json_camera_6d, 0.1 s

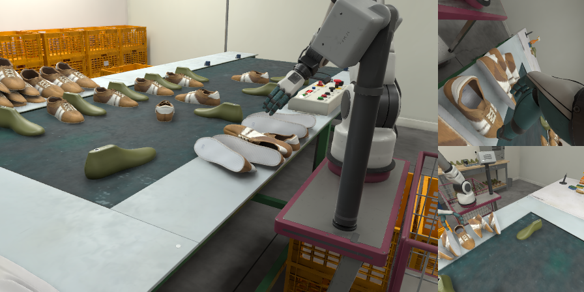R 200 -131 1327, -48 71 51, -49 26 -83, 79, tips 15 0 124, 21 94 126, 4 94 125, -12 95 121. Camera 477, 4 -93 -36
{"arm": {"position": [0.200, -0.131, 1.327], "rotation": [0.725, 0.651, -0.226, -0.493, 0.261, -0.830], "gripper": 0.079, "thumb": [0.015, 0.000, 0.124], "index": [0.021, 0.094, 0.126], "middle": [0.004, 0.094, 0.125], "ring": [-0.012, 0.095, 0.121]}}

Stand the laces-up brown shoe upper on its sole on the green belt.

{"arm": {"position": [0.199, -0.124, 1.329], "rotation": [0.725, 0.651, -0.226, -0.493, 0.261, -0.830], "gripper": 0.078, "thumb": [0.015, 0.000, 0.124], "index": [0.021, 0.095, 0.125], "middle": [0.004, 0.094, 0.126], "ring": [-0.012, 0.095, 0.121]}}
